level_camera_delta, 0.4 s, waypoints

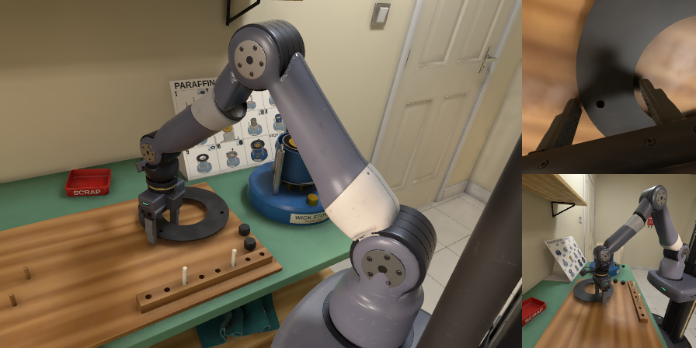R -173 619 735, 0 100 0, 45 0 89, 72. Base. Camera 650, 5 51 86, 99 -10 0

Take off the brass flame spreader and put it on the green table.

R522367514500514500500
